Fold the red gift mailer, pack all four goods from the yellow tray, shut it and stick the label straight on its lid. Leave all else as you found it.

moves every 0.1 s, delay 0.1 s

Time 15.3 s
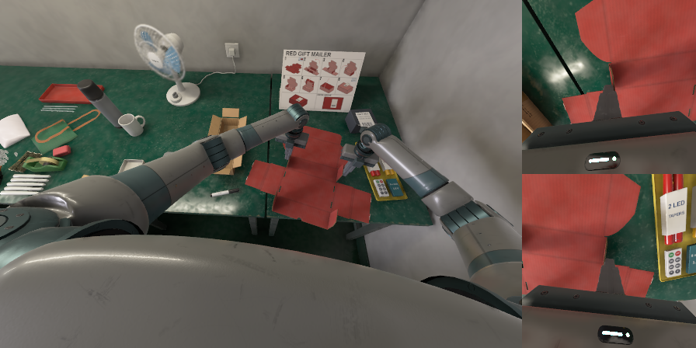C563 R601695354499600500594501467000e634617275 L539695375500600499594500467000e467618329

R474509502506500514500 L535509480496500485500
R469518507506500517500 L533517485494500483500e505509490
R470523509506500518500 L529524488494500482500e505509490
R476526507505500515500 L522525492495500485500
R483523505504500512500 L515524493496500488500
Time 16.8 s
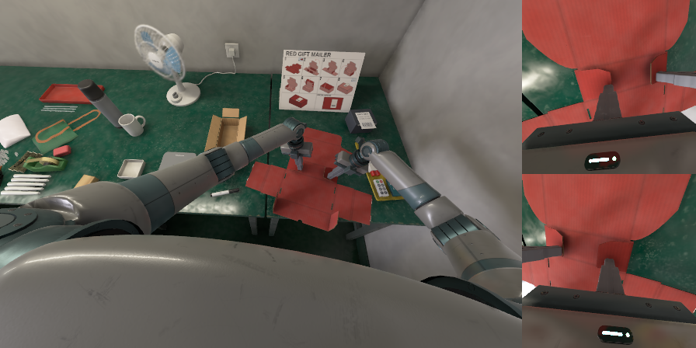C563 R588704355473596509591529471000e630624269 L554704367527596490589472465000e470624322

R491457457509473490500e532480477 L490460487508525502500
R485468446511471489500e531482469 L490472487507528502500
R481477440513469489500 L492481488507530501500
R478483436514469489500 L493488489507532501500
R476487435515468489500 L494492489507532500500
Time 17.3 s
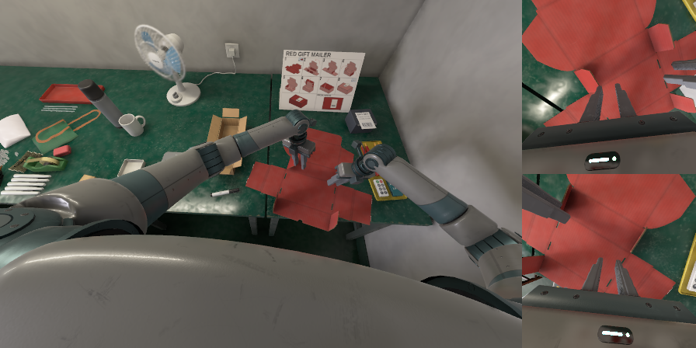C562 R584690338483597515598516509030e642617259 L551692363521597493572479434030e463622327

R472492436514469487500 L494493489507532500500
R468498438513469485500 L494493490506532500500
R464504440513470482500 L494493490506532500500
R462508443513471481500 L494495490506532500540
R462511447512472480500 L495499491506531501540
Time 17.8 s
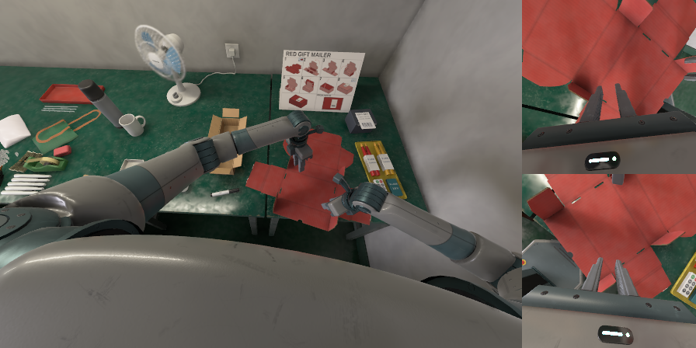C562 R573689314494596528586491550030e646617246 L549689360518598493536487408031e460620329

R464513453511472479500 L496504492506530503540
R467517465510472478500 L498511495506528505540
R472522477508473476500 L499517497505526506500
R476526489506473475500e464529514 L499521498505525507500
R479528496505474475500e465525520 L500522499505525507500
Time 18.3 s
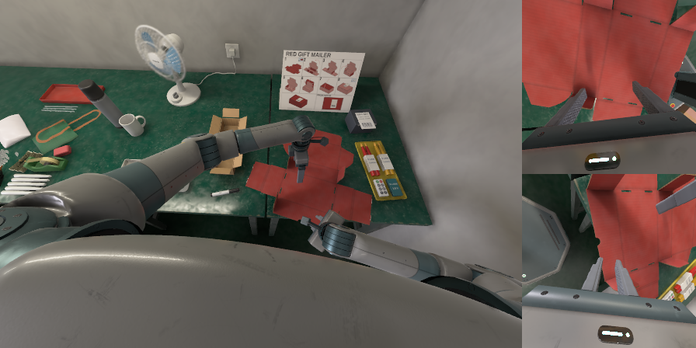C562 R560696299508591542554461574030e636629242 L549693358510599495498495400110e461617332

R484521500503480481500 L500522500505524507500
L500521499505523507500
L499516499504517505500
R498501499 L499509499502511503500
hold
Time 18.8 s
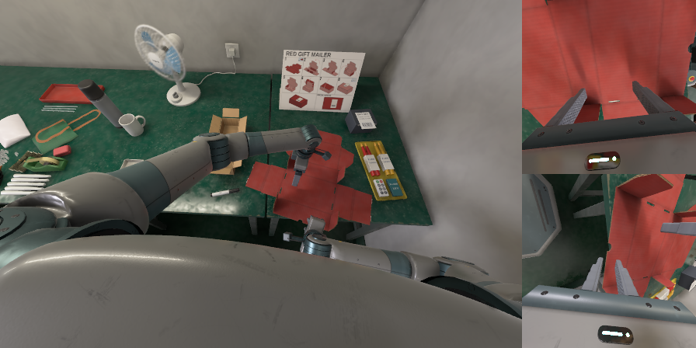C562 R556703298517587547529450582030e626636246 L549701357501600500469500405110e469616331

hold
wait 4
R500499499 L500499499
R500500498
L500499498
hold
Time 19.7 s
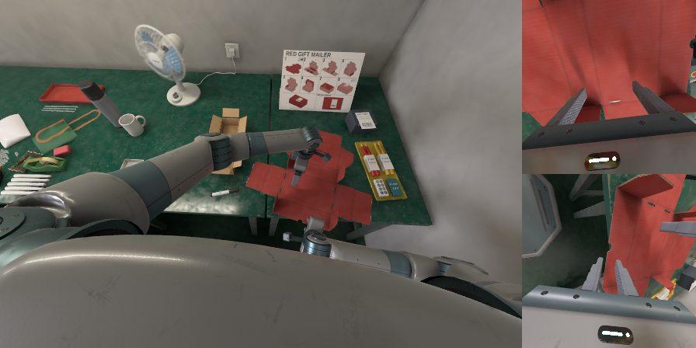C562 R556703298516587547529450582030e626636247 L549702358500600500466500406110e470615331

hold
L499499499
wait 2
R499505504 L497505501
R498511508 L495512502
R497516511 L493517502501499500500
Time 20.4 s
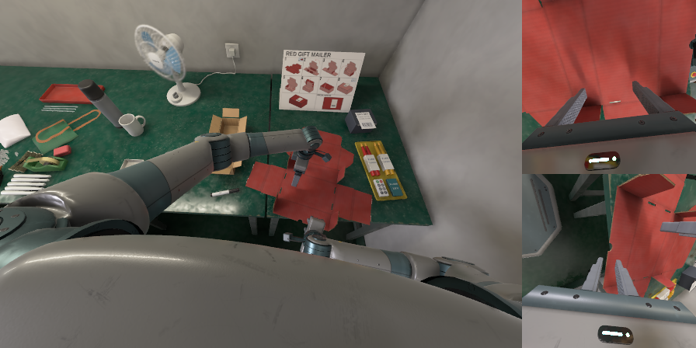C562 R556703298516587547529450582030e626636246 L549702357500600500466500406110e470616330

R497517512 L493519502
R498513511 L495516501
R500507509 L497512501500500500500
R501502508 L498508500
R501499507501499500500 L499507500
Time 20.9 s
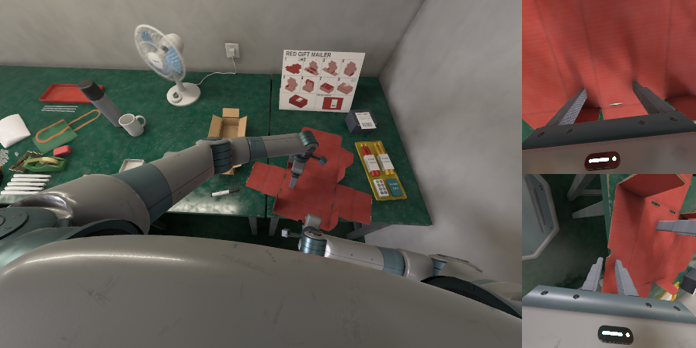C562 R555709303517587547529450582030e624637248 L547709358500600500467500406110e471618328

R501495506501499501500
R501490505501498503500
R501485505501497505500
R501480508502496506500
R502478513503496507500
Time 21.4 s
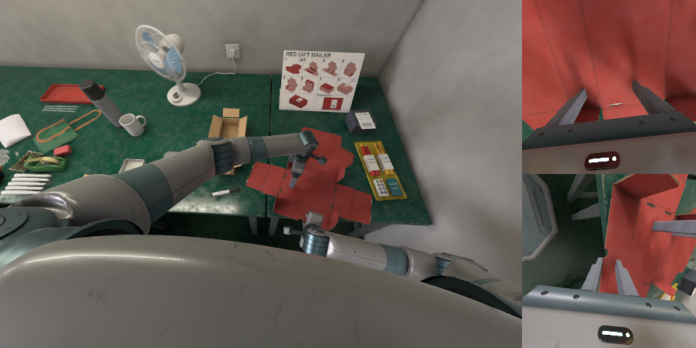C562 R556707305514587548529450582030e627635250 L548709359500600500467500406110e472618329

R503477519504495508481
R504478525504495509500
R503480528503495510500
R504486525500496508500
R503491519497497507487e516481515
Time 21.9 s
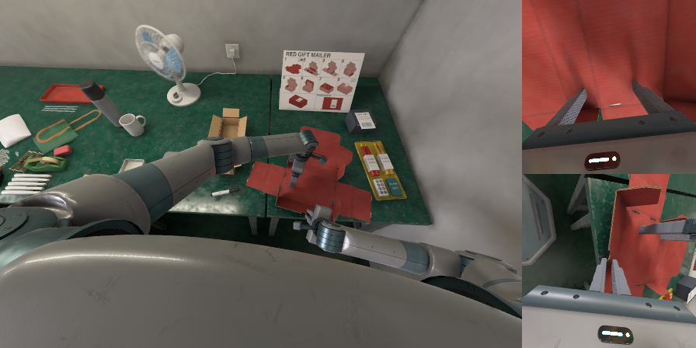C562 R557700311501586550529452583013e635628250 L548709360500600500468500405110e472618329

R502495511495499505500 Le500500500
R499501502493500504500
hold
hold
hold
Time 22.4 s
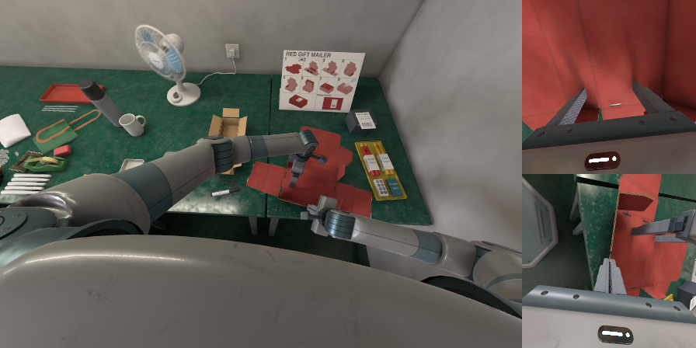C562 R558697315495588547529457585003e640622255 L548709360500600500468500405110e472617330

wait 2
R499503500492501504500 L499489505
R499502502487501505500 L501470513
R500501503483501507500 L502452521
R501501504482501507500 L503442524
R501502504481501507500 L498445526
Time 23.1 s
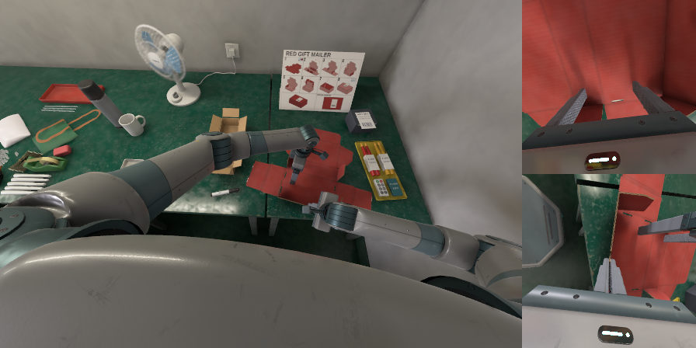C562 R558696316492592539530465589003e641620258 L548702362500600500467500406110e471614332

R501503504480501507500 L492453527
R502506505479501508500 L482467530
R501509505479501508500 L475479531
R501510502483501506500 L478490524
R500510500
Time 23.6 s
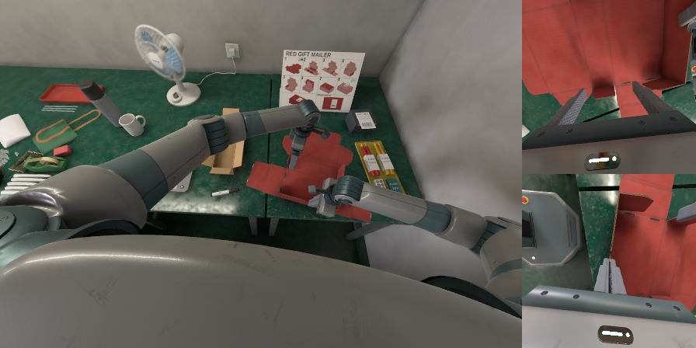C562 R559695319484597516531490594003e643613267 L544686373500600500467500406110e468606339

hold
hold
hold
hold
L499499500
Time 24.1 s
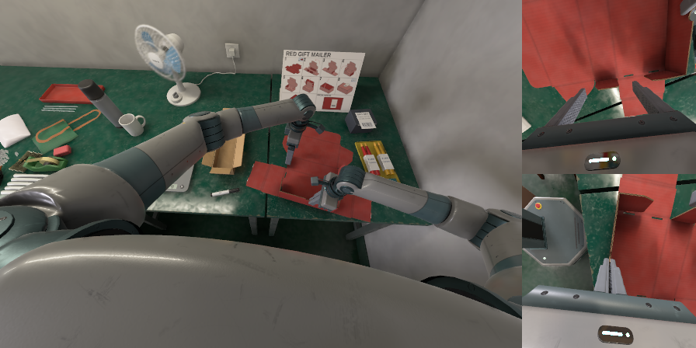C562 R560695320481598509532497595002e643611270 L541685377500600500467500406110e466604340

hold
hold
L499499500
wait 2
R498511494 L499516501500499500500
L498531501
L497543499500498500500
L496543497
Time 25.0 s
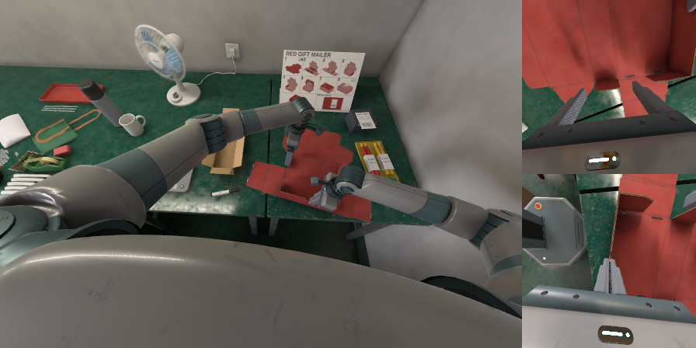C562 R560695320481598509532497595002e643611270 L541690377500600500468499405110e467606339

L495530492
L494516487e493508496
L495501485
L494492485
L494486484
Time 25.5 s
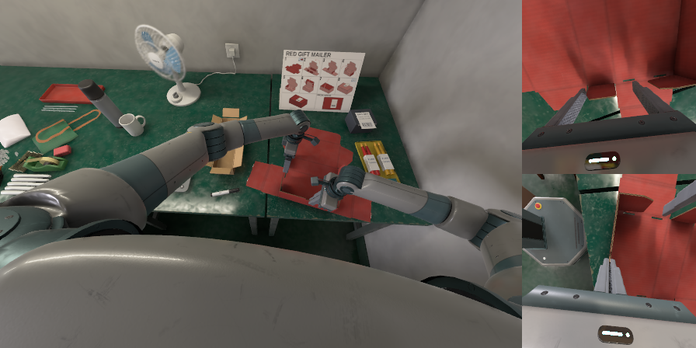C562 R560695320481598509532497595002e643611270 L540699374500600500469500405111e467610336

L493482481499500500489
L492481476499500500500
L490482472498500500489
L489484468497500501500
L488487465495500502500
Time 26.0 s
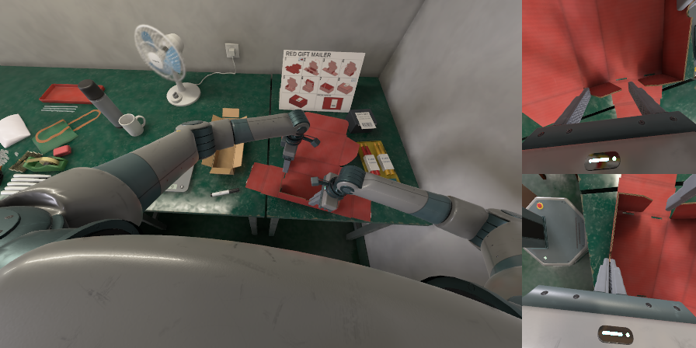C562 R560695320480598508531498595002e643611269 L537691368501600502469503405091e459610337

L488493465
L488498466494500502500
L489503469
L490507472
L492507480
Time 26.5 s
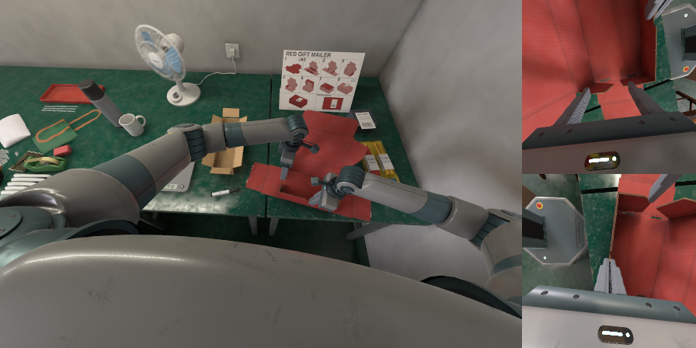C562 R560695320481598509531498595002e643611270 L534688356500600500469499405090e452612337

L495507487
hold
hold
hold
hold
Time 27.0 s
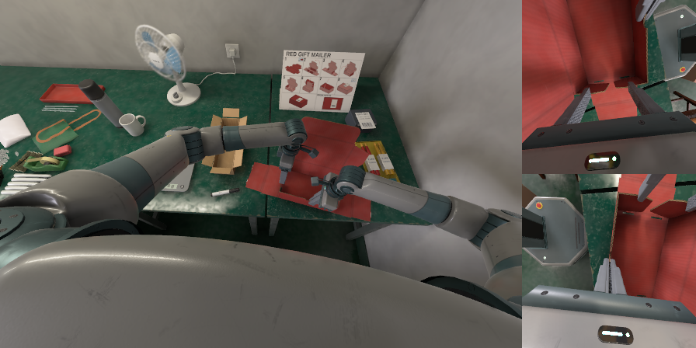C562 R560695320481598509531498595002e643611270 L533689353499600499469499405090e450614336

L497506495499499500500
L497507491501499500500
L497508487502498499500
R499511496497503501522 L497508487502499499500
R503510497 L498507489501499499500
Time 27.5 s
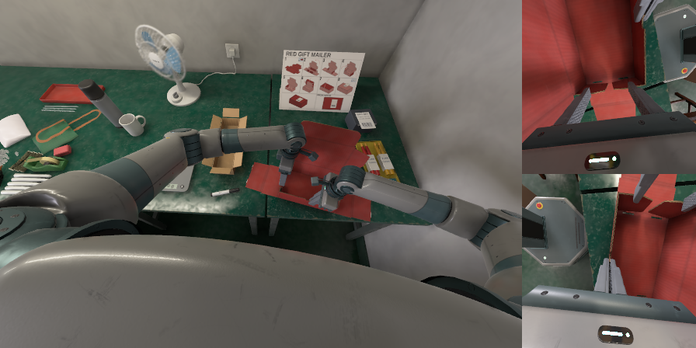C562 R560695320481598509531498595005e643611270 L532690350500600501470501405090e449615335

R507500501 L498506492
R513478500499507501500
R517462497498513501509
R521458497498520501500
R522463498499525500500
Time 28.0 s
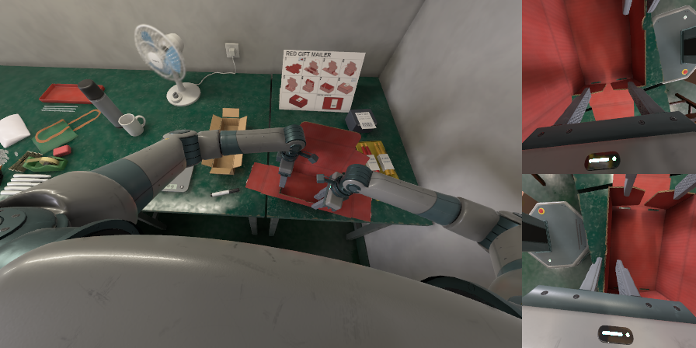C562 R564691319480598507540501592033e645609267 L532689349501600502470502404089e448616334

R522475500500531500500
R522484503502535499500
R522491505503537499500
R523494505504538499500e505502482
R523495505504539499500
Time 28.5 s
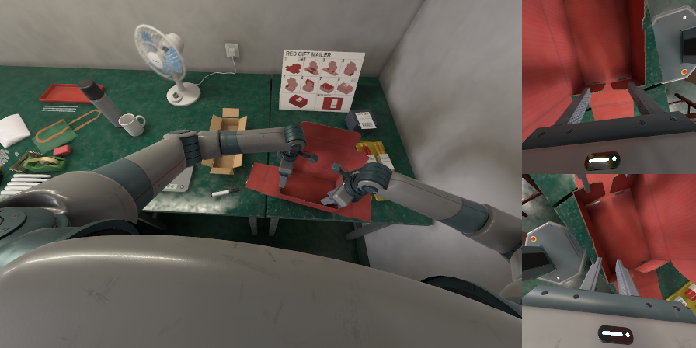C562 R573683320485598516575500566033e651606260 L532689349501600501470502404089e448616334

R523495505504539499500
R523496505504539499500
R522496506505538499500
R521500508505535499500
R519503509505532500500
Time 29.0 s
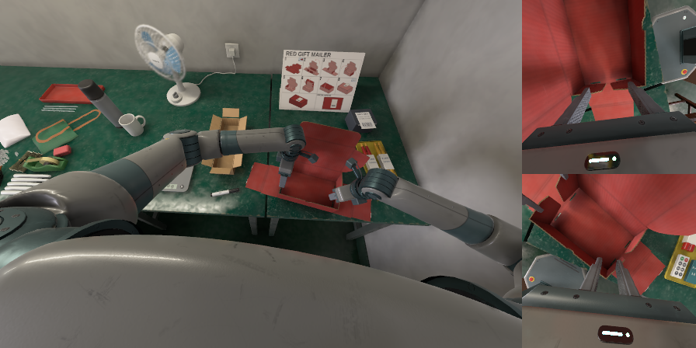C562 R582681322498596526598497520033e651608254 L532689349501600501470501404089e448616334

R517507511505529501500
R515511512505526502500
R514514513505524502500
R512514513505522502500
R509510509503516501500
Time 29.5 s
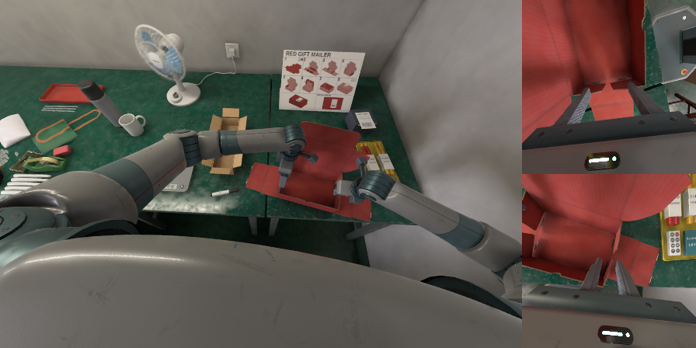C562 R589685327507595532598499482033e648613250 L532689349501600501470501404089e448616334

hold
R501501501501504500500
R500500500
Re501498502
hold
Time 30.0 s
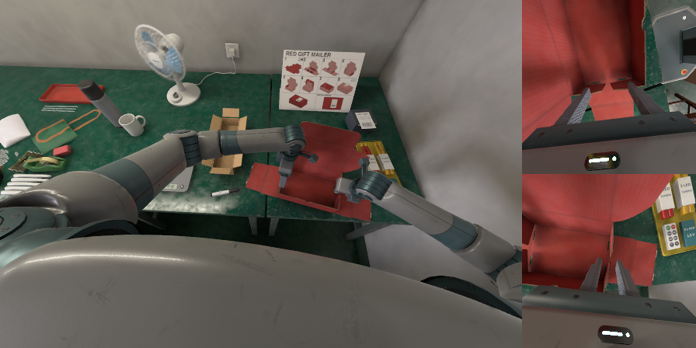C562 R591687329510594533596500471033e647616249 L532689349501600501471501404089e448616334

hold
hold
R500514504
R501528509
R502541513
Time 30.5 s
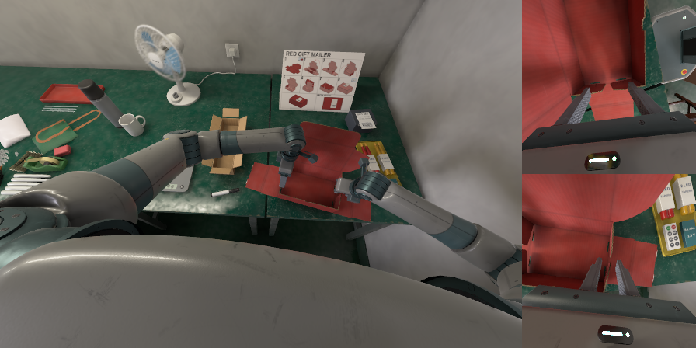C562 R591689329510594533596500471033e647615250 L532689349501600501471501404089e448616334

R503544514
R503539511
R502530507
R501519503
hold
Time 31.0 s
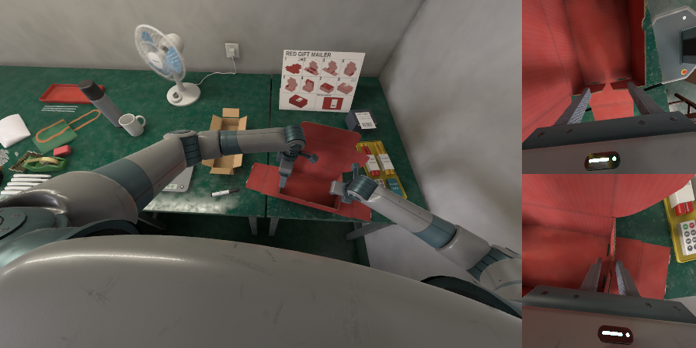C562 R592704334510594533596500471033e642621251 L532689349501600501471501404089e448616334

hold
hold
hold
R499499500500500500466
hold
hold
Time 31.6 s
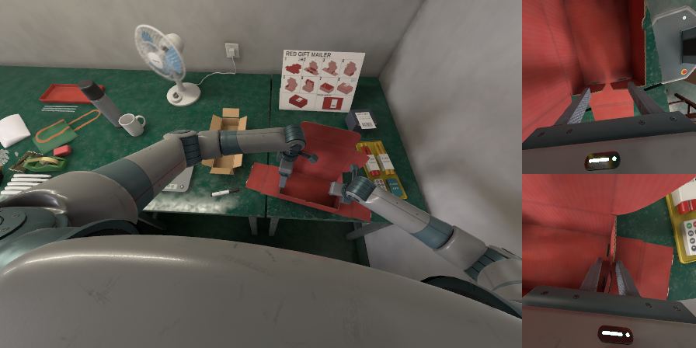C562 R593706334510594533596500471033e641622250 L532689349501600501471501404089e448616334

hold
hold
R500502499
R500505499
R500509499
R500511499
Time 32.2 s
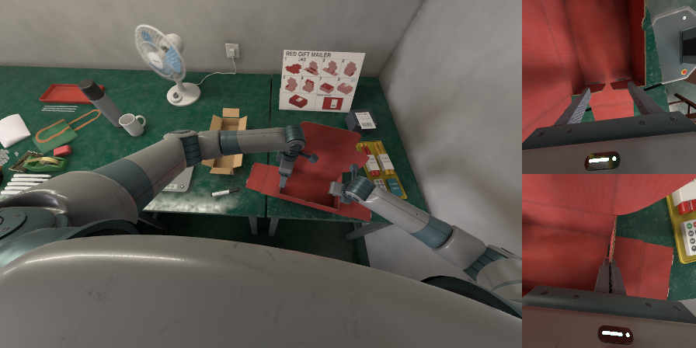C562 R593706334510594533596500471002e641622251 L532689349501600501471502404089e448616334

R500512499
hold
hold
hold
L494496497502496500500
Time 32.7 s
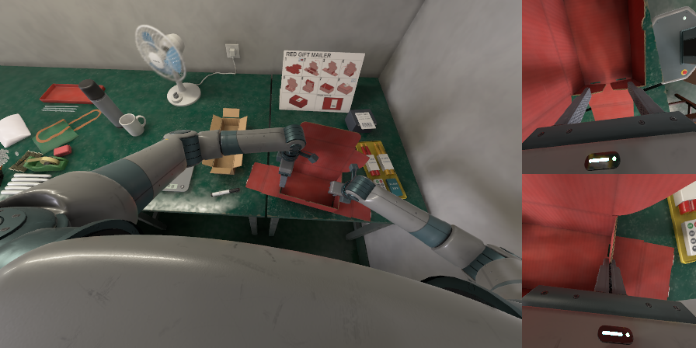C562 R593706335509594532596500471002e641622252 L533689349501600501471502404088e449616334

L489485498503490499460
L482480499504482498460
L476478503504476498460
L468486504503469498460
L461493505501464498460
